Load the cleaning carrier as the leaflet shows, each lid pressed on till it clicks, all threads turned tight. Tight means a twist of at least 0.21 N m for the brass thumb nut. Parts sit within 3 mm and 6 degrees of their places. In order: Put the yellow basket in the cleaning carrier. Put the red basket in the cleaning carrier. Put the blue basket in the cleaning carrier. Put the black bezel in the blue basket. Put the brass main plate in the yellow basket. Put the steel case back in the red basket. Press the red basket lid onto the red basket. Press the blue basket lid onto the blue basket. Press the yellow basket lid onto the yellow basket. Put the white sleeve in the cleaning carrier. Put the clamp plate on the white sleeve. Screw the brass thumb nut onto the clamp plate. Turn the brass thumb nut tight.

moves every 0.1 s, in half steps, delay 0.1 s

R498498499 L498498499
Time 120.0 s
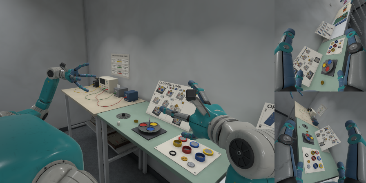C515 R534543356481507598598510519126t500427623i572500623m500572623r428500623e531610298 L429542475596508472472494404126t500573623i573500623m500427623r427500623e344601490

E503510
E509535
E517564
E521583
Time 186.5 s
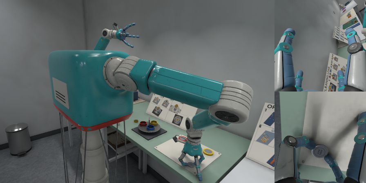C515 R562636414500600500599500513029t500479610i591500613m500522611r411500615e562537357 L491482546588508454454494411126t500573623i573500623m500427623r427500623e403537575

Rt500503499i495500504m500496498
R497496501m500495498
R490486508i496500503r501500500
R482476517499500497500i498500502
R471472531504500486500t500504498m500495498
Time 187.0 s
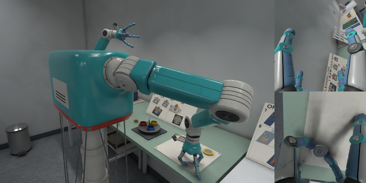C515 R560633415501600500599499513029t500479611i587500616m500521611r415500617e562537357 L491482546588508454454494411126t500573623i573500623m500427623r427500623e403537575

R461472544511500476500r498500499
R448472557515500476500
R438472567518500483500
R437476574515500491500
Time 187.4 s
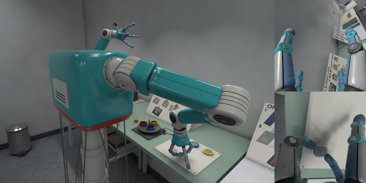C515 R551628426515598509598484512028t500479611i586500617m500521611r414500617e562541359 L491482546588508454454494411126t500573623i573500623m500427623r427500623e403537575

R436478575513500499500
R436480575510498504500
R437482576508498505500
R436482578513500506500
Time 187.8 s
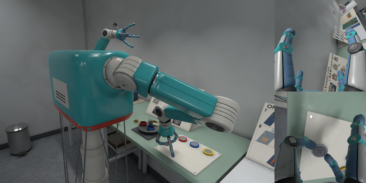C515 R537624444516597518598482512028t500479611i586500617m500521611r413500616e563552371 L491482546588508454454494411126t500573623i573500623m500427623r427500623e403537575

R436482578516500505500
R437484576519498503500
R439486577521498501500
R439486577517498503500
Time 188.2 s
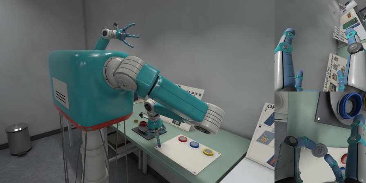C515 R524621461513594530598483510028t500479611i586500617m500521611r413500616e561563386 L491482546588508454454494411126t500573623i573500623m500427623r427500623e403537575

R440486580512498507500
R442488584506498509500
R444488585501498510500
R448488586489498510500
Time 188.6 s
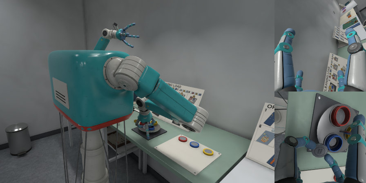C515 R509619483507593537599489511028t500479611i586500617m500521611r413500616e553571409 L491482546589508454454494411126t500573623i573500623m500427623r427500623e403537575

R454490587477498509500i501500499m500494497
R465492585470498507500
R482494574468498506500
R511498547469500504500
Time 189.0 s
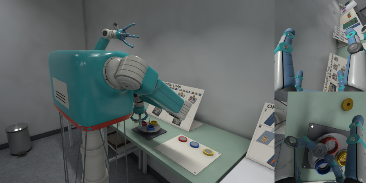C515 R502618501501599516599497513028t500479611i584500618m500521611r413500616e544566434 L491482547589508454454494411126t500573623i573500623m500427623r427500623e403537575

R536502518470500502500
R540502500480500502500
R533502493490500501500
R520500494
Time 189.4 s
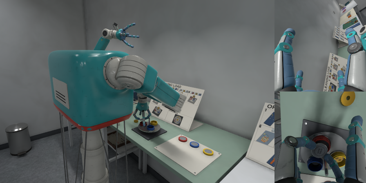C515 R509619502500600501599500513028t500479611i583500619m500521611r413500616e543563438 L491482546589508454454494411126t500573623i573500623m500427623r427500623e403537575

hold
R499496497
hold
R498500499
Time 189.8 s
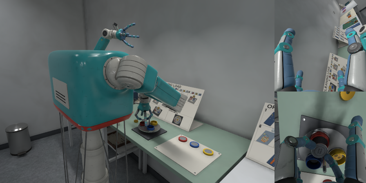C515 R510619502500600500599500513028t500479611i583500619m500521611r413500616e544562438 L491482546588508454454494411126t500573623i573500623m500427623r427500623e403537575

R494506501
R493510503
R493514503
R497514501e489514498
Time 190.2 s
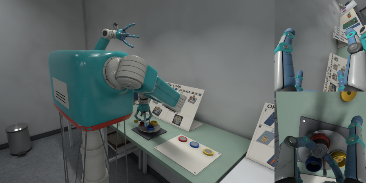C515 R510621502500600500599500513028t500479611i583500619m500521611r413500616e543563438 L491482546588508454454494411126t500573623i573500623m500427623r427500623e403537575

R498510499
R499506497
hold
Rt500502499i503500498m500495497
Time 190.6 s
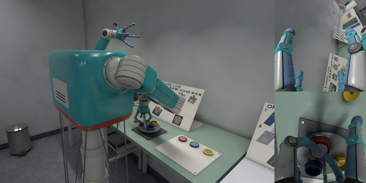C515 R510623502500600500599500513028t500479611i583500619m500521611r413500616e542565438 L491482546588508454454494411126t500573623i573500623m500427623r427500623e403537575

Rt500501500i501500499m500498499
R498498499t500499500i501500500m500501500
Rt500498500m500503500
Rt500496500i501500499m500504500
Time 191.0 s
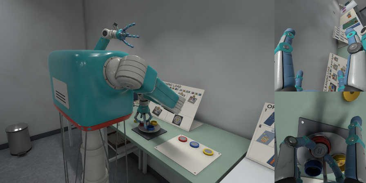C515 R510623502500600500599500513029t500479611i583500619m500521611r413500616e542565438 L491482546588508454454494411126t500573623i573500623m500427623r427500623e403537575

Ri505500496r496500497
Ri509500494r495500496
Ri510500493r493500494
Ri509500493r494500495
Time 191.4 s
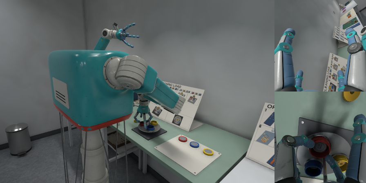C515 R510623502500600500599500513036t500475611i588500615m500525611r411500615e542565438 L491482546588508454454494411126t500573623i573500623m500427623r427500623e403537575

Rr494500495
Ri503500497
Ri503500497r494500495
Rr497500497
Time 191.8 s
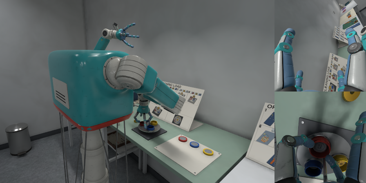C515 R509623502500600500599500513037t500475611i593500611m500525611r406500611e542565438 L491482546588508454454494411126t500573623i573500623m500427623r427500623e403537575

R500494500i502500498r497500497
R500482500r499500499
R498470499
R499466497i502500498
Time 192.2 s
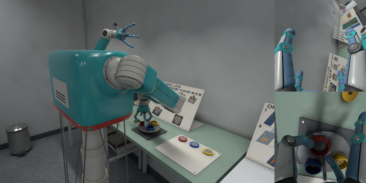C515 R510621502500600500599500513037t500475611i592500612m500525611r404500609e542564438 L491482546588508454454494411126t500573623i573500623m500427623r427500623e403537575

R499466497i504500496
R498478499
hold
hold
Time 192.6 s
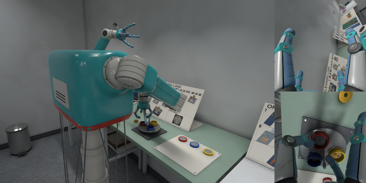C515 R510616502500600500599500513037t500475611i592500612m500525611r404500609e544562438 L491482546588508454454494411126t500573623i573500623m500427623r427500623e403537575

hold
Rt500498502i503500497m500502502r501500501
Rt500488509i498500502m500512509r506500505
Rt500471514i489500507m500529514r515500511
Rt500460510i483500510m500539511r520500513
Rt500467503i484500508m500536503r518500510
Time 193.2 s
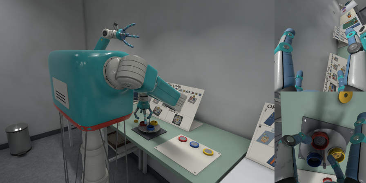C515 R509616502500600500599500513059t500463620i589500615m500536620r409500613e543562439 L491482546588508454454494411126t500573623i573500623m500427623r427500623e403537575

Rt500478498m500523498r512500506
Ri495500502
hold
hold
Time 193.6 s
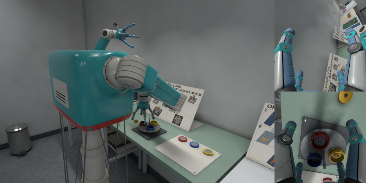C515 R509616502500600500599500513126t500428624i574500623m500571623r426500623e543562438 L491482546588508454454494411126t500573623i573500623m500427623r427500623e403537575

R513482491503500499500
R528470482506500499500t500505500i495500500m500495500r505500500
R540474474518500495500t500512500i488500500m500488500r512500500
R548486469529500492500t500512500i488500500m500488500
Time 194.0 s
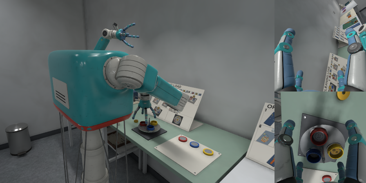C515 R514612500501600504599499513126t500430623i570500623m500570623r430500624e549560433 L491482546588508454454494411126t500573623i573500623m500427623r427500623e403537575

R557494463532500490500t500510500i489500500m500489500r510500500
R562498459535502486500t500507500i489500500m500489500r510500500e540512402
R572504453530502483500t500505500i489500500m500488500r511500500e533510395
R580510449523502482500t500505500i489500500m500489500r510500500
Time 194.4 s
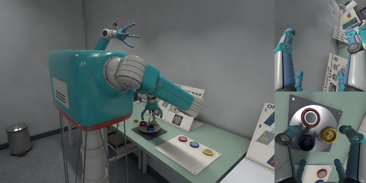C515 R527612492510595528599487511098t500443624i555500623m500555623r444500624e558562411 L491482546588508454454494411126t500573623i573500623m500427623r427500623e403537575

R585516447512502484500t500506500i489500500m500489500r510500500
R587520449498502489500t500507500i488500500m500488500r511500500
R585522452483502497500t500508500i490500500m500495500r511500500
R581524454473500505500t500508500i495500500m500495500r505500500
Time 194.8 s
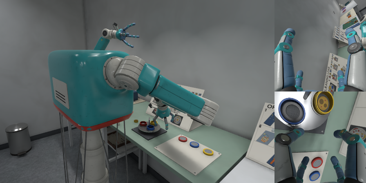C515 R546616481519593532597477509078t500450624i542500623m500542623r456500624e563558396 L491482546588508454454494411126t500573623i573500623m500427623r427500623e403537575

R575524460470500514500t500509500i497500500m500497500r505500500
R565526465469500518500t500505500m500498500r502500500
R552526474471500520500i492500499m500492499r509500499
R540526478477500518500t500503500i499500500m500499500r501500500
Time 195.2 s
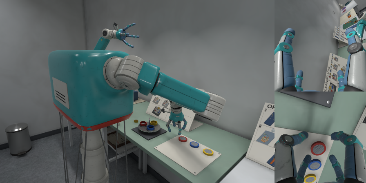C515 R561621473511599513598488512067t500459624i539500623m500539623r461500624e565553396 L491482546588508454454494411126t500573623i573500623m500427623r427500623e403537575

R530524483484500514500t500504499i496500499m500496499r505500499
R519522488490500508500i503500500m500502500r498500500
R509514494r498500500
hold
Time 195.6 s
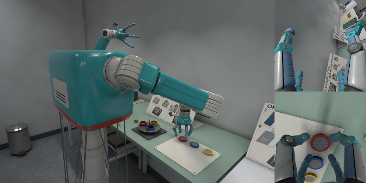C515 R568628469500600499599500513060t500462623i536500623m500536623r465500623e565554399 L491482546588508454454494411126t500573623i573500623m500427623r427500623e403537575

hold
hold
R498510499
R498522499t500503500i496500500m500496500r504500500
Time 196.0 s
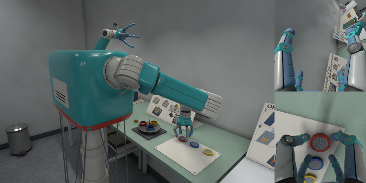C515 R568629468500600500599500513061t500463623i538500623m500537623r463500623e565554399 L491482546588508454454494411126t500573623i573500623m500427623r427500623e403537575

R498522499t500504500i495500500m500495500r505500500
R498514499r505500500
R498506499t500504500i495500500m500495500r505500500
Rt500504500i495500500m500495500r505500500
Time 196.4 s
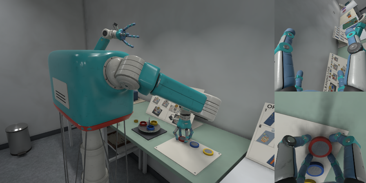C515 R568633468500600499599500513052t500467623i533500623m500533623r467500623e564556400 L491482546588508454454494411126t500573623i573500623m500427623r427500623e403537575

Ri495500500r505500500
Rt500504500i495500500m500498500r505500500
Rt500502500i495500499m500495499r505500499
Rt500509497i486500495m500485495r515500495
R497498501t500515494i477500490m500476490r524500490
R491484504t500517493i476500489m500475489r525500489
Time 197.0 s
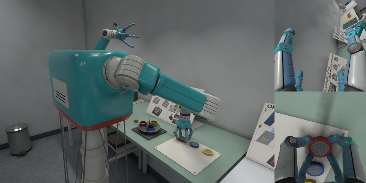C515 R568633468500600499599500513046t500470623i529500623m500529623r470500623e564556400 L491482546588508454454494411126t500573623i573500623m500427623r427500623e403537575

R481470507503500499500t500516494m500476490
R475462510510498492500i477500490r524500490
R465462514518496483500
R456462517524496480500
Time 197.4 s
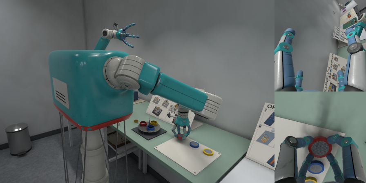C515 R564627471504600505599495514045t500471622i528500622m500529622r471500622e565554398 L491482546588508454454494411126t500573623i573500623m500427623r427500623e403537575

R448462522526494481500
R440460528528492482500
R433460531528492485500
R425460536524492492500e489524514
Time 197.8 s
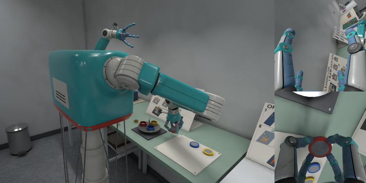C515 R554620476516596523597480516045t500471622i528500622m500529622r471500622e565555396 L491482546588508454454494411126t500573623i573500623m500427623r427500623e403537575

R420460540517490496500
R419460541512490500500
R420462544507490504500
R417468545497488508500
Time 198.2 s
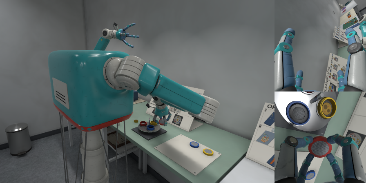C515 R537611485518591537594474520045t500471622i528500622m500529622r471500622e562559402 L491482546588508454454494411126t500573623i573500623m500427623r427500623e403537575

R417472545491488511500
R419476546483490513500
R424484545474490512500
R434498541469490509500e451496592
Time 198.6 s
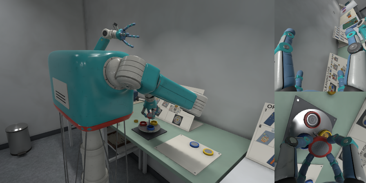C515 R519606496508594532594482528045t500471622i528500622m500529622r471500622e557559420 L491482546589508454454494411126t500573623i573500623m500427623r427500623e403537575

R445514534467492507500
R471530520470494507500
R498538506473496505500
R511536498482498503500
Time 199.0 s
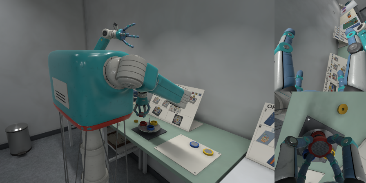C515 R508609503501600509593496537045t500471622i528500622m500529622r471500622e547558437 L491482547589508454454494411126t500573623i573500623m500427623r427500623e403537575

R515526495490498501500
R508514495
hold
R501498498
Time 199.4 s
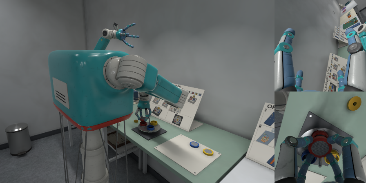C515 R510615502500600499592501538045t500471622i528500622m500529622r471500622e545559439 L491482546588508454454494411126t500573623i573500623m500427623r427500623e403537575

hold
hold
hold
R496506500
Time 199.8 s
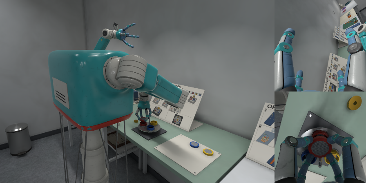C515 R510615502500600500592501538045t500471622i528500622m500529622r471500622e546558439 L491482546588508454454494411126t500573623i573500623m500427623r427500623e403537575

R496514500
R497516501
R500514500
R498512499
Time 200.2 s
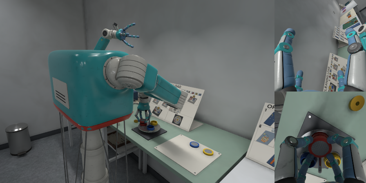C515 R510619502500600499592500538045t500471622i528500622m500529622r471500622e545560439 L491482546588508454454494411126t500573623i573500623m500427623r427500623e403537575

R498508499
R498508499
R498508499
R498510499
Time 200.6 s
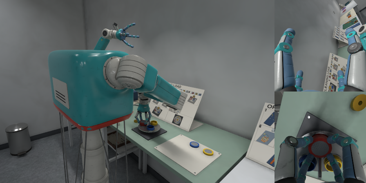C515 R510621502500600500592500538045t500471622i529500622m500529622r471500622e544561439 L491482546588508454454494411126t500573623i573500623m500427623r427500623e403537575

R498514499
R498516499
R498516499
R498516499
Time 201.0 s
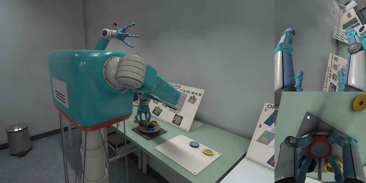C515 R510622502500600500592500538044t500471622i528500622m500529622r470500622e544561439 L491482546588508454454495411126t500573623i573500623m500427623r427500623e403537575

hold
R498506499
R498498499t500512496i482500494m500482494r519500494
R498492499t500504499i494500499m500494499r507500499
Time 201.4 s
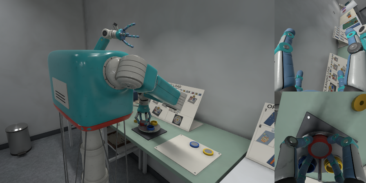C515 R510622502500600500592500538044t500471622i528500622m500529622r470500622e544561439 L491482546588508454454494411126t500573623i573500623m500427623r427500623e403537575

R498490499t500499500i501500500m500501500r499500500
Rt500498500i502500500m500502500r498500500
Rt500497499i502500499m500502499r497500499
Rt500496500i503500500m500503500r497500500
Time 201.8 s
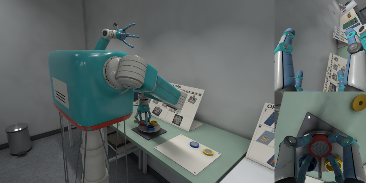C515 R510621502500600500592500538050t500468623i531500623m500531623r468500623e544561439 L491482546588508454454494411126t500573623i573500623m500427623r427500623e403537575

Rt500497500r497500500
Ri503500500m500503500
R501492498i503500500m500503500r498500500
R506476494503502499500t500499500r498500500
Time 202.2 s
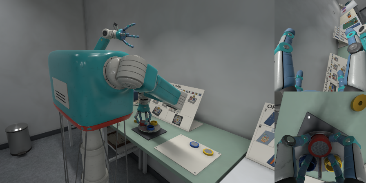C515 R510621502500600500592500538055t500465622i534500622m500534623r465500623e544560439 L491482546588508454454494411126t500573623i573500623m500427623r427500623e403537575

R515462488508502498500t500497501i503500501m500503501r497500501e522494481
R526460478517506496500e536498459
R535466470527510495500r498500500e544500438
R547474463531512491500i501500500m500501500e548502421
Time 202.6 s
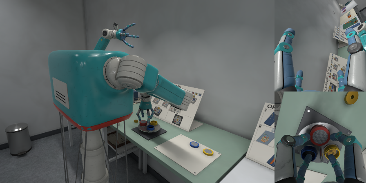C515 R514614499502600509594495535061t500463623i537500623m500537623r463500624e549559434 L491482546588508454454494411126t500573623i573500623m500427623r427500623e403537575

R555482459532514490500e542506411
R563488452531516489500
R574494447526518488500
R580500442518520490500
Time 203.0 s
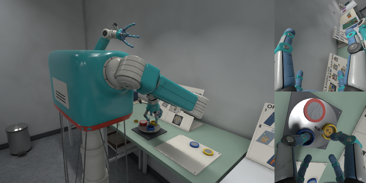C515 R530610489513593534596479519062t500462623i537500623m500538623r462500623e560560409 L491482546588508454454494411126t500573623i573500623m500427623r427500623e403537575

R582506441510520492500
R584510442502520494500
R586514443498520496500
R585516445494520498500
